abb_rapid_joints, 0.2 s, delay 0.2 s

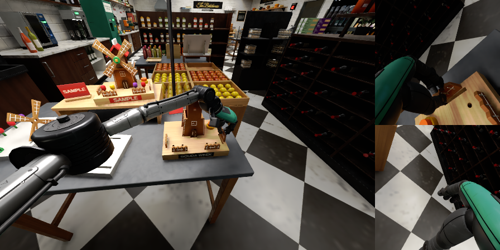R joints 85 135 -44 132 97 -80 43, 278 -487 293, 1 0 -100, 78 -62 1, 96, tips 15 -12 123, 21 106 124, 4 106 125, -13 107 122, -28 104 102. L joints 92 -1 -83 61 91 -53 -36, 556 -199 84, 20 -4 -98, -1 100 -4, 2, tips 15 -36 125, 24 -54 125, 5 -53 125, -10 -43 56, -22 -42 51. Torso joints 209. Base. Head -4 30. Camera 164 -7 448, 77 -7 -63, -8 -100 1
T_ROB_R: MoveAbsJ [85.3,134.8,-44.5,131.9,96.7,-80.5,43.0], vmax, fine, tool0;
T_ROB_R: g_MoveTo 96.0;
T_ROB_R: Set_thumb [14.9,-12.0,123.1];
T_ROB_R: Set_index [21.1,105.6,124.2];
T_ROB_R: Set_middle [4.0,106.3,125.3];
T_ROB_R: Set_ring [-12.5,106.7,121.6];
T_ROB_R: Set_little [-28.1,104.4,102.2];
T_ROB_L: MoveAbsJ [91.6,-1.1,-83.2,60.6,91.5,-52.8,-36.1], vmax, fine, tool0;
T_ROB_L: g_MoveTo 2.4;
T_ROB_L: Set_thumb [15.2,-36.3,124.6];
T_ROB_L: Set_index [23.9,-54.4,125.2];
T_ROB_L: Set_middle [5.4,-53.0,125.0];
T_ROB_L: Set_ring [-10.4,-43.2,55.6];
T_ROB_L: Set_little [-22.1,-41.9,50.8];
Set_torso [209.3];
Set_base [0.0,0.0,0.0];
Set_head [-4.5,29.6];

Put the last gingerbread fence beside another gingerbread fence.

T_ROB_R: MoveAbsJ [85.3,134.8,-44.5,131.9,96.7,-80.4,43.0], vmax, fine, tool0;
T_ROB_L: MoveAbsJ [91.6,-1.9,-83.2,59.3,91.8,-53.8,-37.7], vmax, fine, tool0;
T_ROB_L: g_MoveTo 0.0;
T_ROB_L: Set_thumb [16.2,-47.9,120.4];
T_ROB_L: Set_index [22.8,-49.4,123.4];
T_ROB_L: Set_middle [5.2,-46.5,121.5];
T_ROB_L: Set_ring [-10.6,-43.5,55.4];
T_ROB_L: Set_little [-21.7,-41.9,50.7];
